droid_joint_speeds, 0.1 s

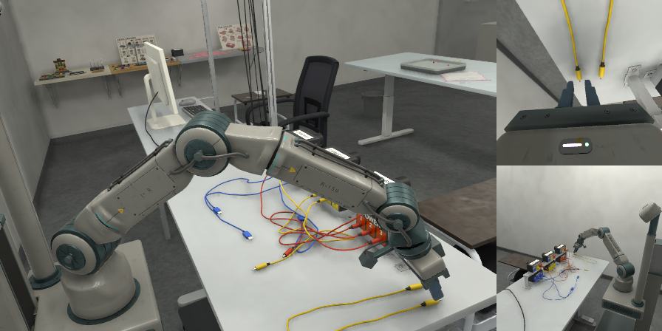R joints 34 48 4 70 9 40 -27, 687 -354 44, 40 -8 -91, 19 98 0, 21. Torso joints 344. Base. Camera 166 -804 609, 30 87 -40, 93 -37 -9

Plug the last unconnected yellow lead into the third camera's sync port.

[0.06, 0.12, 0.07, 0.02, 0.00, -0.11, -0.16, 0.81, 0.000, 0.000, 0.000, 0.00]
